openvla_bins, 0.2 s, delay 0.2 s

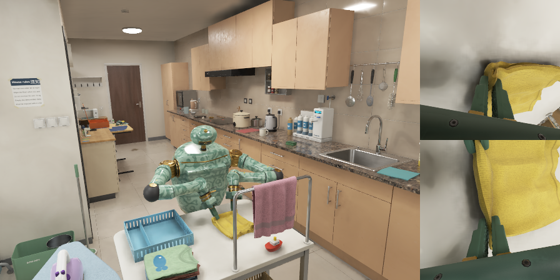R 38 447 1557, 46 89 3, 47 -22 -85, 7. L 142 429 1610, -2 98 -21, 50 -17 -85, 8. Base. Camera 824, -3 -97 -22

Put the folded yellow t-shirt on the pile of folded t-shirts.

131 114 117 133 130 130 15 131 114 118 132 129 129 10 128 128 128
